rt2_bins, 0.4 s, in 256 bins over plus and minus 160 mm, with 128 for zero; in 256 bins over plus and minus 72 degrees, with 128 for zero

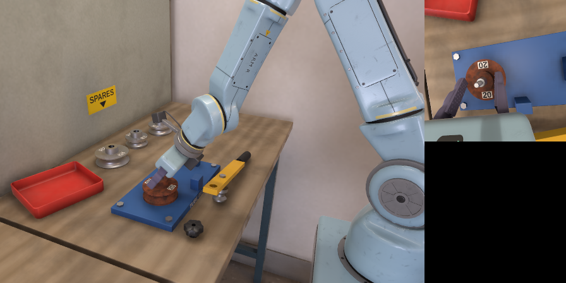R 535 -21 70, 59 0 -81, 1 -100 0, 52. Base. Camera 227 547 446, 30 -86 -42, -94 -34 4

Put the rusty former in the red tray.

0 127 130 123 128 128 128 72 128 128 128
